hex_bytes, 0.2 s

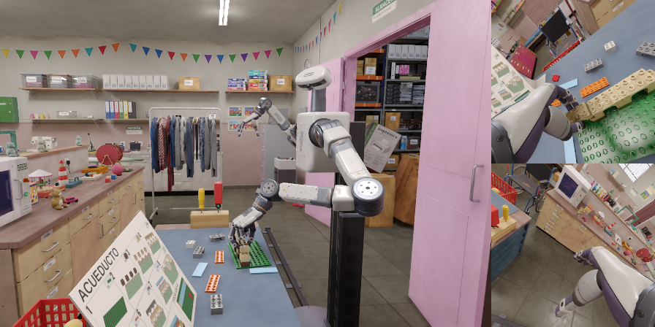R 19 70 1882, 0 100 0, -100 0 -7, 96, tips 15 -12 123, 21 106 124, 4 106 125, -13 107 122, -28 104 102. L -9 435 1042, 0 100 -1, 97 1 25, 26, tips 16 -25 124, 24 -67 125, 6 -67 125, -10 -43 56, -22 -42 51. Base. Camera 522, 0 13 99, 100 0 0

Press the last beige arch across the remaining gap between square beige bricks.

80080080080080080000080080080080080080080080080080080080080080080080F7FC81D7FE7F87F8E04800800800800800800800800800800800800800800800800800800
